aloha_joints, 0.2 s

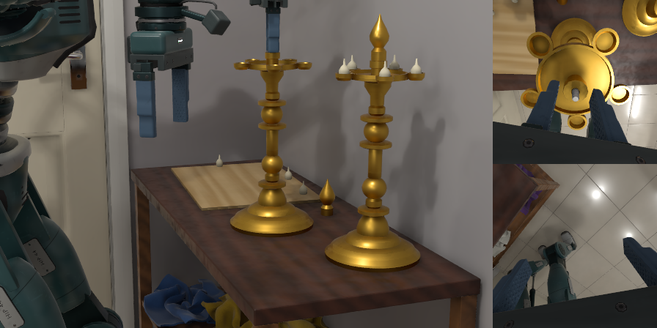R joints 95 95 -88 129 -86 95 -127, 301 -389 1020, 0 0 -100, -33 -94 -1, 110. L joints 99 27 -86 87 97 -99 60, 494 101 1083, 0 0 -100, -1 -100 0, 38. Torso joints 424. Base. Camera 341 -1462 1199, 6 97 -22, 100 -7 0
[1.720, 0.467, -1.493, 1.515, 1.700, -1.720, 1.050, 0.34, 1.659, 1.666, -1.544, 2.254, -1.505, 1.658, -2.214, 1.00, 0.424, 0.000, 0.000, 0.000]

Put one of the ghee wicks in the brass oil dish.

[1.748, 0.512, -1.471, 1.499, 1.720, -1.766, 0.995, 0.29, 1.659, 1.664, -1.544, 2.255, -1.505, 1.659, -2.210, 1.00, 0.424, 0.000, 0.000, 0.000]
